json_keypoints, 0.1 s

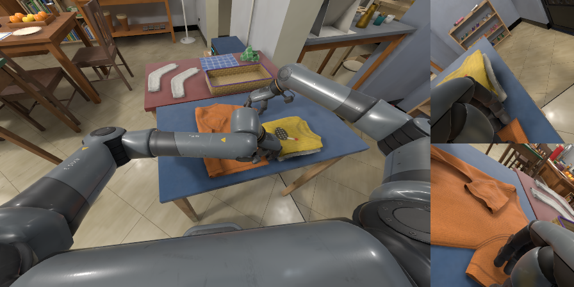R 611 -242 24, 0 -1 -100, 40 92 -1, 23, tips 17 27 123, 25 67 125, 6 66 124, -14 67 121. L 368 -217 25, -1 0 -100, -14 99 0, 23, tips 17 -26 124, 25 -66 125, 6 -67 125, -14 -67 121. Camera 122 -7 498, 57 -6 -82, -10 -99 0
{"right": {"points": [610.6, -241.1, 143.8, 602.5, -261.9, 24.0, 619.5, -222.5, 23.7], "thumb": [17.2, 27.2, 123.3], "index": [25.3, 66.8, 124.9], "middle": [5.6, 66.5, 124.3], "ring": [-14.4, 66.9, 120.8]}, "left": {"points": [369.0, -216.4, 144.7, 365.2, -195.1, 24.6, 371.4, -238.1, 24.7], "thumb": [17.1, -26.5, 123.8], "index": [25.2, -66.1, 124.9], "middle": [5.6, -66.8, 124.6], "ring": [-14.4, -67.0, 121.0]}}

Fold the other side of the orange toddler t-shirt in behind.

{"right": {"points": [610.8, -240.2, 140.5, 602.6, -261.1, 20.7, 619.8, -221.4, 20.4], "thumb": [17.1, 27.3, 123.3], "index": [25.3, 66.7, 124.9], "middle": [5.6, 67.0, 124.9], "ring": [-14.4, 66.8, 120.8]}, "left": {"points": [369.3, -216.5, 142.3, 365.4, -195.3, 22.3, 371.6, -238.2, 22.4], "thumb": [16.9, -25.9, 123.8], "index": [25.4, -66.9, 124.9], "ring": [-14.5, -67.0, 121.0]}}
